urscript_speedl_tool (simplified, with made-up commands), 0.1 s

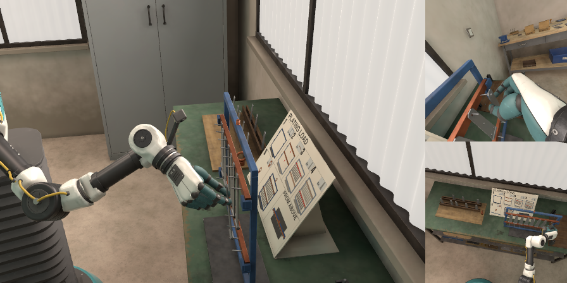R 11 583 778, 82 57 7, 9 -2 -100, 8, tips 15 31 124, 15 64 125, 7 44 67, -10 42 59, -22 41 54. Base. Camera 1681, -2 49 87, 100 3 0

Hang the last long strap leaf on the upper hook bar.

speedl(in_tool([0.000, 0.000, 0.000, 0.00, 0.00, 0.00]), a=5)
rq_move(255)
set_thumb([0.000, 0.000, 0.000])
set_index([0.000, 0.000, 0.000])
set_middle([0.000, 0.000, 0.000])
set_ring([0.000, 0.000, 0.000])
set_little([0.000, 0.000, 0.000])
set_base([0.000, 0.000, 0.00])
